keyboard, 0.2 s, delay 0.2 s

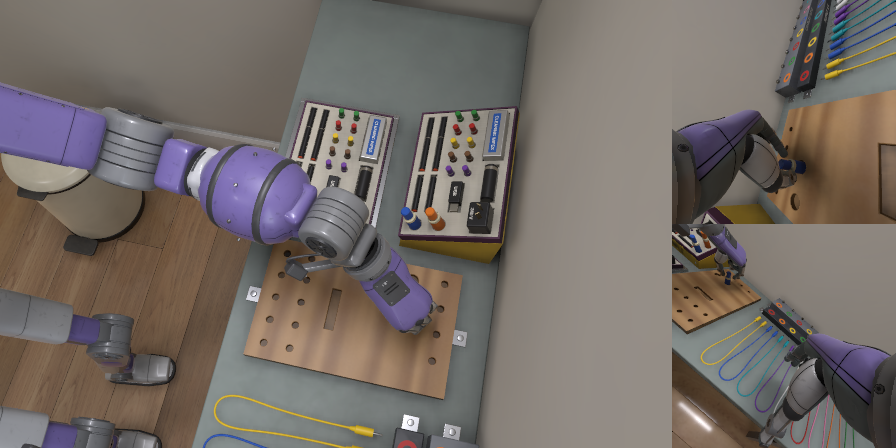R -215 785 -58, -10 99 0, 99 10 -7, 96, tips 15 -12 123, 21 106 124, 4 106 125, -13 107 122. L 91 876 223, 28 94 20, -58 0 82, 12, tips 15 -28 124, 16 -66 125, 6 -44 74, -10 -40 66. Base. Camera 914, -1 93 37, 100 2 0

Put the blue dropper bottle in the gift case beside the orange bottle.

L> x9 index 1 2 0
